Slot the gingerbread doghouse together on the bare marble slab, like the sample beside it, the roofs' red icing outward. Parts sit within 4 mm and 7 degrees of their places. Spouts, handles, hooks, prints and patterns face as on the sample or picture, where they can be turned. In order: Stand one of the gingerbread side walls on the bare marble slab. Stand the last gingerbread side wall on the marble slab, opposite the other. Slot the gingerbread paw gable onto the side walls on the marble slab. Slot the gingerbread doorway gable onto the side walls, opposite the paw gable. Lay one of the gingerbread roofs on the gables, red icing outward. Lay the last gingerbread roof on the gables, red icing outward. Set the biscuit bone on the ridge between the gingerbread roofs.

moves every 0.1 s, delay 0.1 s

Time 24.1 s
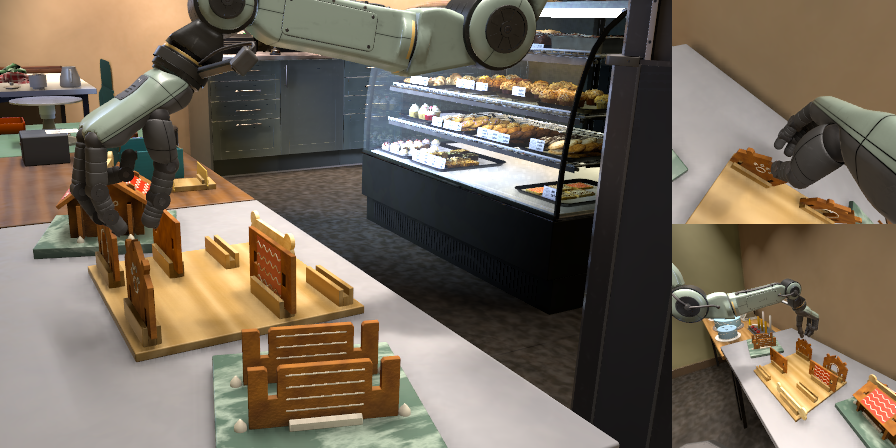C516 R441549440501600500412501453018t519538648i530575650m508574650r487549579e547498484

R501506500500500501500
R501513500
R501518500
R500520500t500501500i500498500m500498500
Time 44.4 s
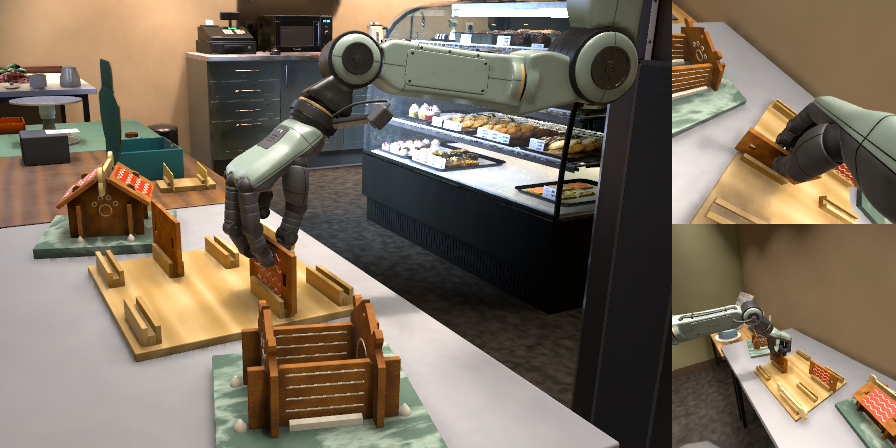C516 R478566460500600500412500453003t520544649i531566650m508567650r487549578e587510497

R500489500i499494498r500500497
R500479501m499494498r500500497
R499469501500498500500r500500497
R498460503500493500500r500501497
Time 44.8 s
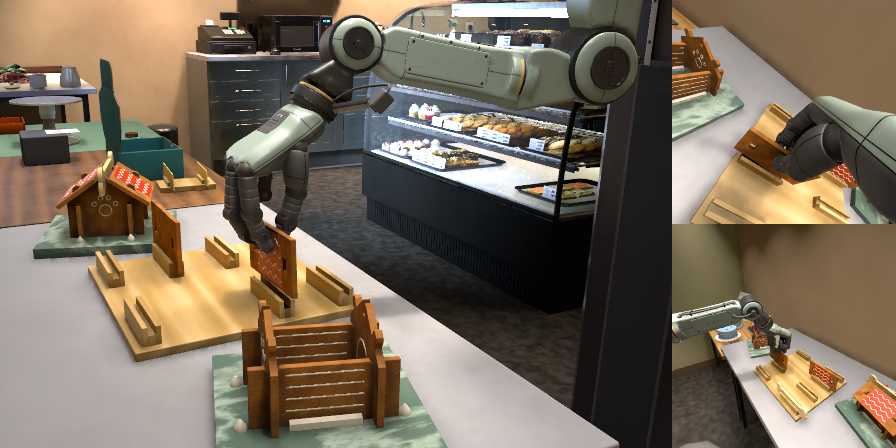C516 R478559460500600500412500453003t520545649i531566650m508566650r487549574e587510497

R496455506500487500500
R495460508500483499500r500501497
R495468509500482499500
R495476509500481499500r500501497
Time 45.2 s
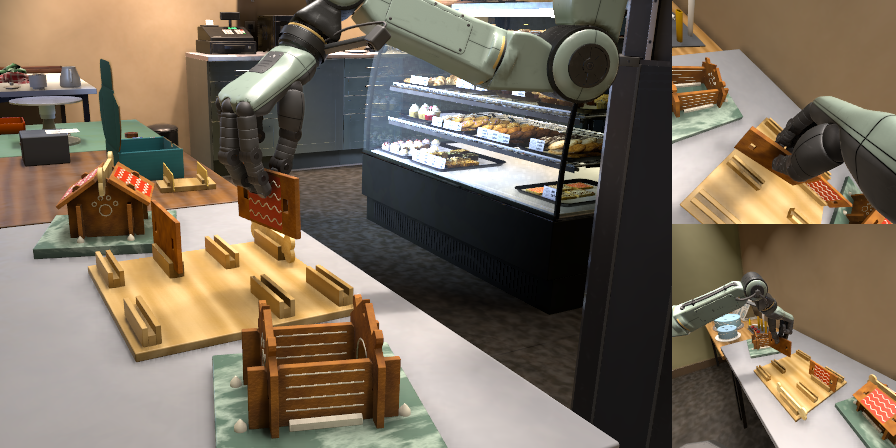C516 R477542462500600500423500436003t520545649i531566650m508566650r486550570e580509496

R495480509500481500500
R495484509500481500500
R496488509500481499500
R495491509500481499500
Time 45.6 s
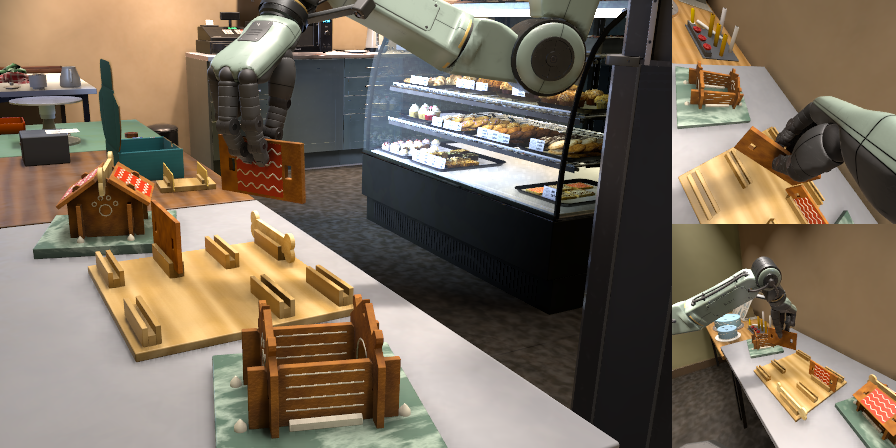C516 R475534466500600500445500417003t520545649i531566650m508566650r486551568e569507497

R495492509500482499500
R495494509500482500500
R496497509500481500500
R496500509500481499500
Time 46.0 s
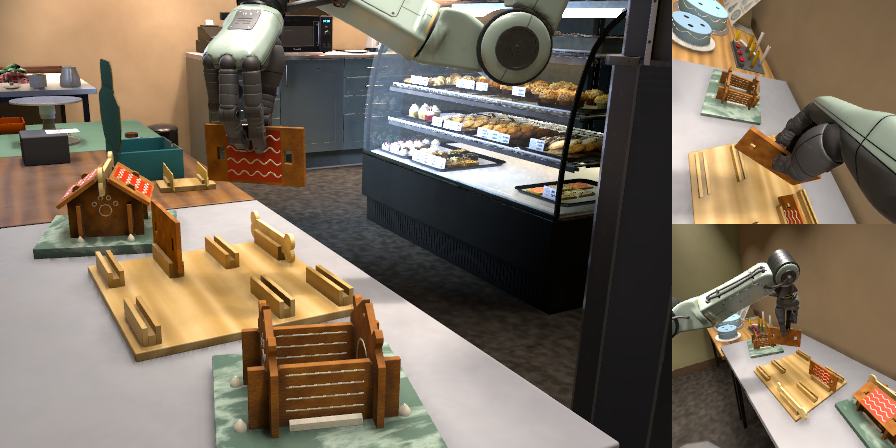C516 R473531470500600500467500406003t520545649i531566650m508566650r486551568e559504499

R495501509500482499500
R495503509500482500500
R495506509500481500500
R496510509500481500500
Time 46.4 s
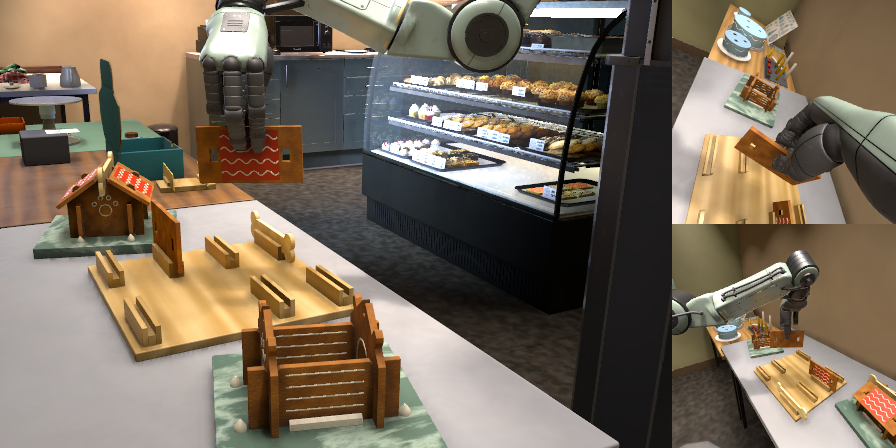C516 R471532474500600500499500400003t520545649i531566650m508566650r486551568e549500501

R496513509500482500500
R496518509501482500500
R496523509501482500500
R496533508500483500500
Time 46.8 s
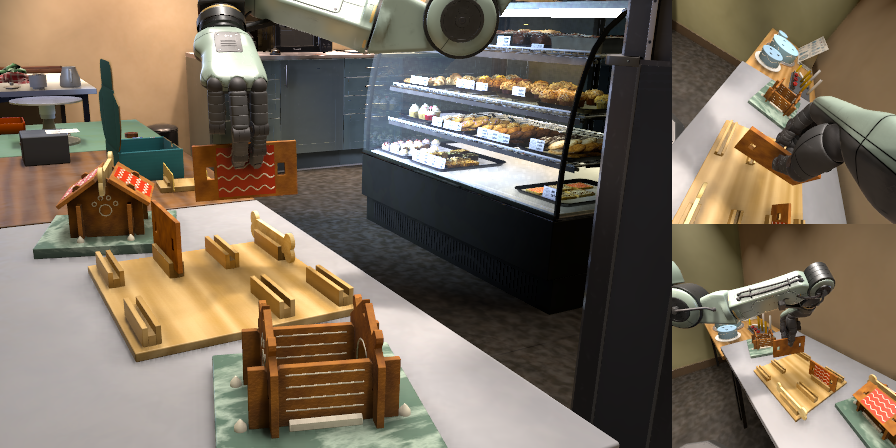C516 R469540479500600500528500404003t520545649i531566650m508566650r486551568e541495502

R496540507500485500500
R498539505501490500500
R499533502501495501500
R500522501500498501500
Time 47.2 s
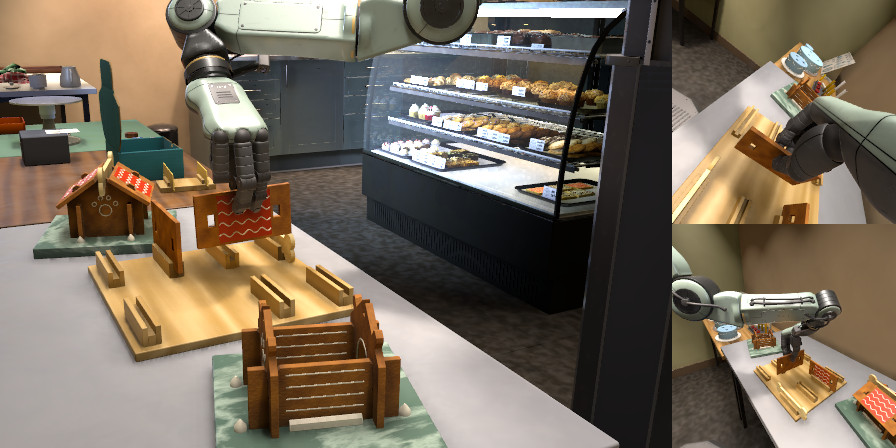C516 R468555481501600500545500411003t520545649i531566650m508566650r486551568e534491502

R501512500
R500505500
hold
hold
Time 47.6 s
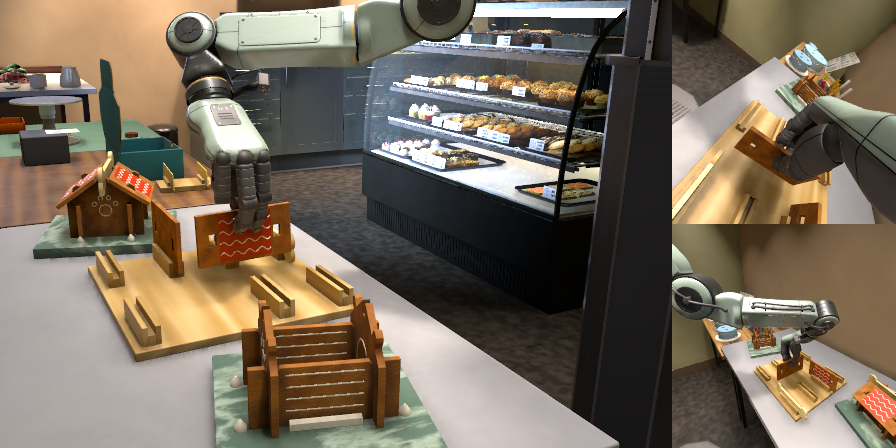C516 R467562481500600500547500412003t520545649i531566650m508566650r486551568e533490502

hold
R500502500
R500505500499499501500
R500509501498499501500
R500511501498500501500
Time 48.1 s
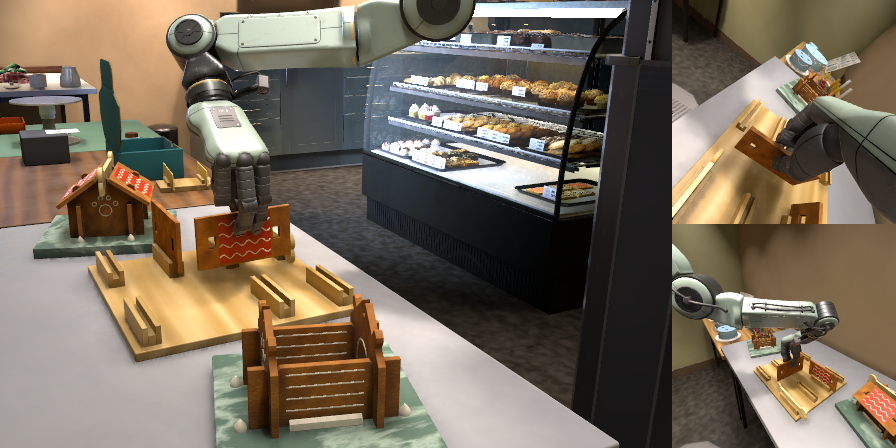C516 R467563481500600500547500412003t520545649i531566650m508566650r486551568e533490502

R500510500499500501500
R500508500
R500506500
R500503500
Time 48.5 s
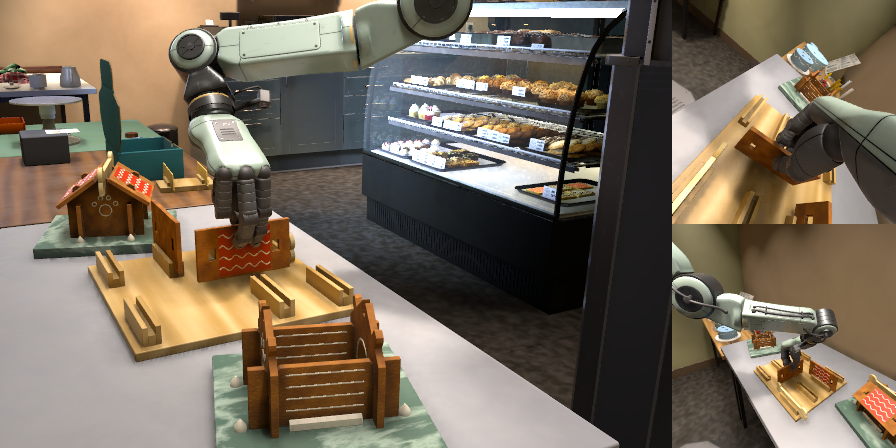C516 R467567481499600498548499412003t520545649i531566650m508566650r486551568e532489502

hold
R500500500
hold
hold
R500501500t501508498i499496499m500496498r500501500
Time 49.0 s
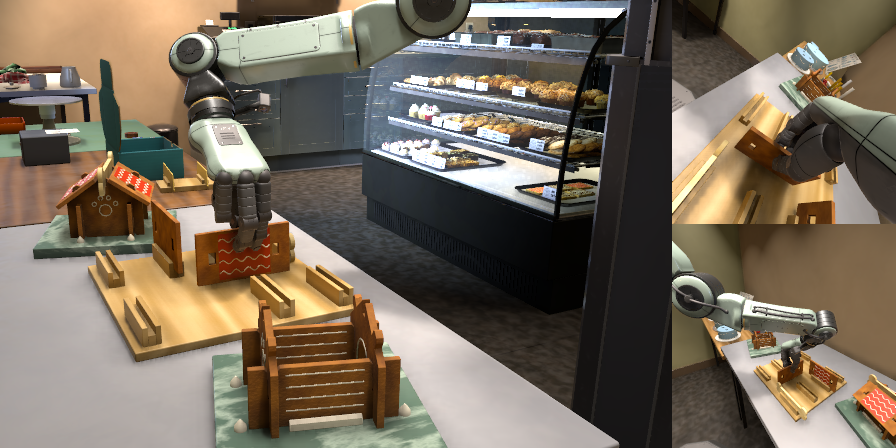C516 R467568481499600498548499412003t520545649i531566650m508566650r486551568e532489502

R500502500t500503499i500499499m500499499
Rt500499500i500501500m500501500r500499500
Rr500499500
R501500500t500499500i500501500m500501500
Rt500499500i500501500m500501500
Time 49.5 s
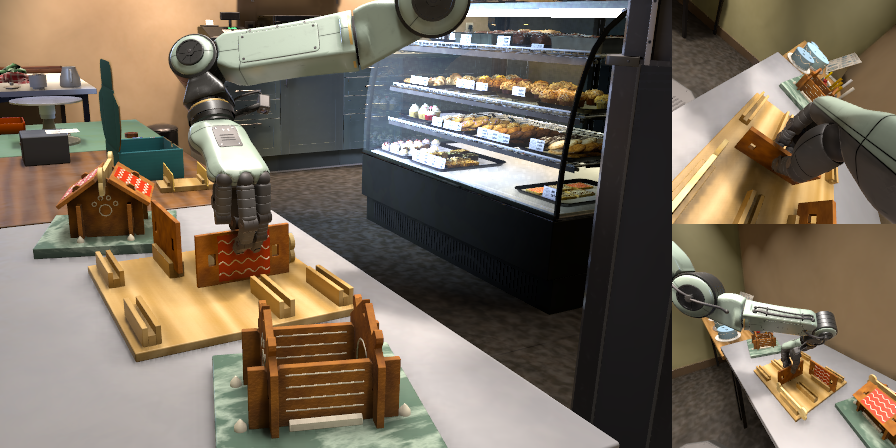C516 R467569482499600498548499412006t520543649i531568650m508568651r486550568e531489502

Rt500497500i500503500m500503500
Rt500494500i500506500m500506500r500499503
Rt500496500r500499506
Rr500498509
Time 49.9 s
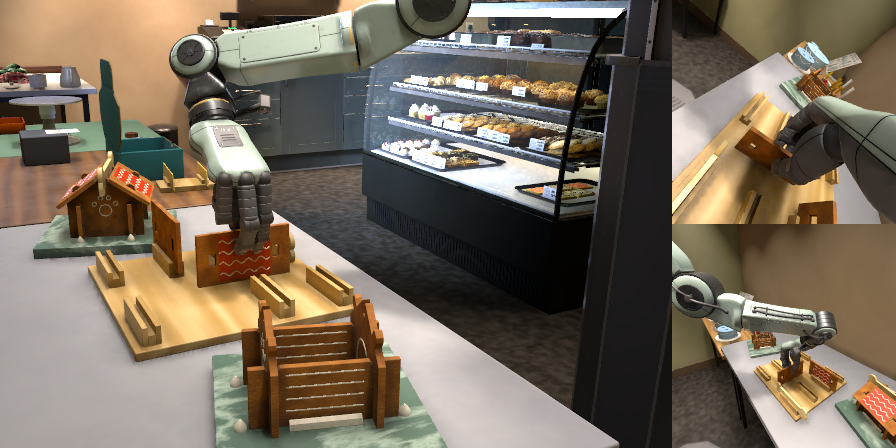C516 R467569482499600498548499412014t519539649i531572650m508572650r487550569e531489502

R500499500r500499507
R500495500t500501499m500500499r500500505
R500490500r500500503
R500484500500504500500i499500500
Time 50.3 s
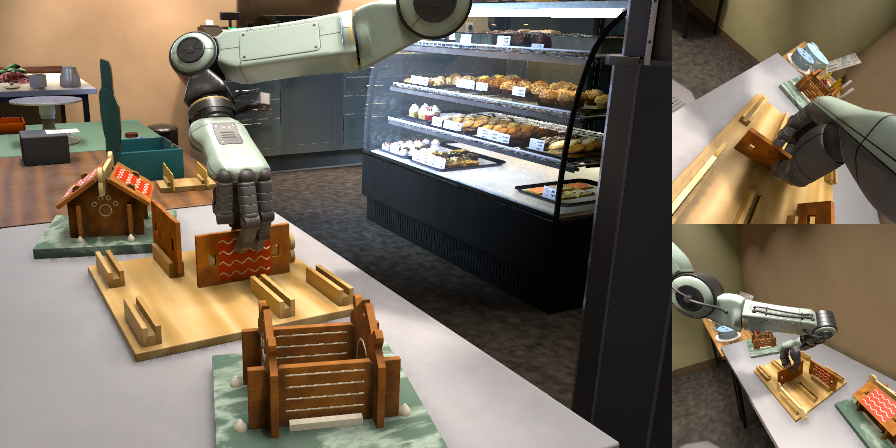C516 R467567482499600498548499412016t520539649i531574650m508574650r487549578e532489502

R500481500500508500500
R500484500500512500500
R500489500500516500500t500499500m500501500
R500493500500518500500
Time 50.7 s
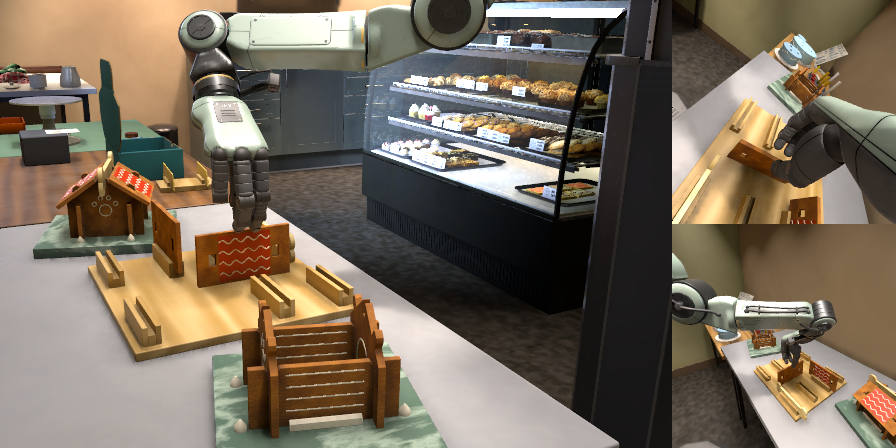C516 R467561481498600498537499407016t520539648i530574650m508574650r487548579e537493503

R500494500500518500500
R499495500500518500500
R499496500500519500500
R500497500500518500500
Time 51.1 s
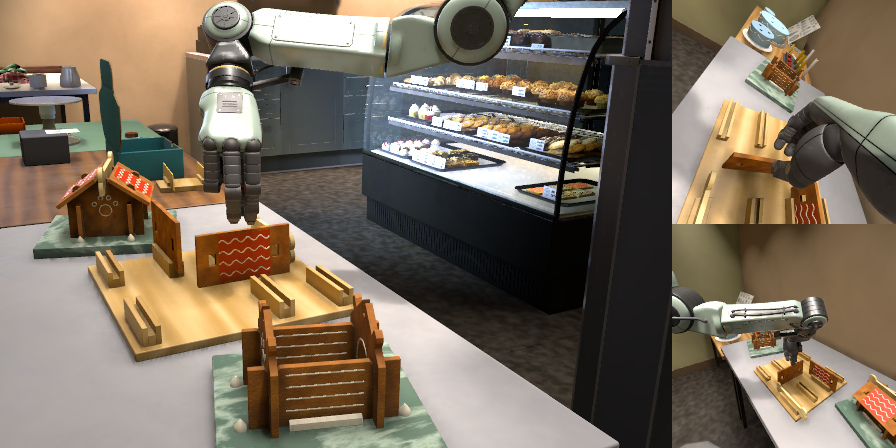C516 R467558482498600499507499400017t519538648i530574650m508575650r487548579e545498504

R500497500500518500500
R500497499500518500500
R500498499500518500500
R500499500500518500500
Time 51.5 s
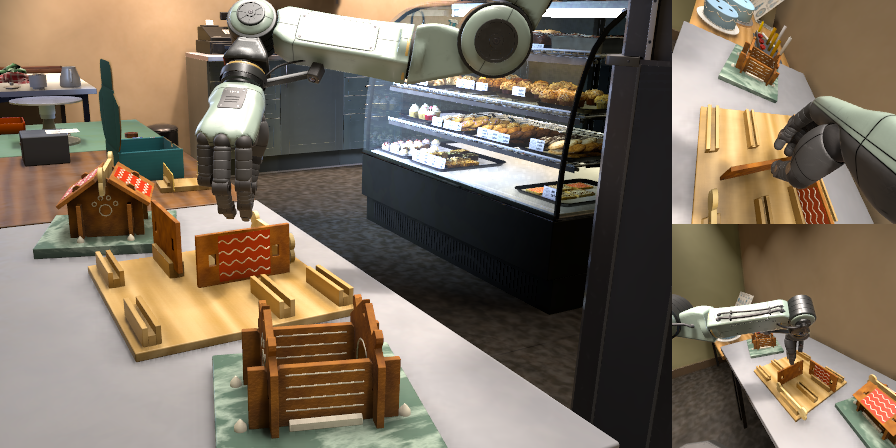C516 R467556481498600500479499402017t519538648i530574650m508575650r487548579e554502503

R500499500500518500500
R500498500500518500500
R500498499500518500500
R499499500500519501500
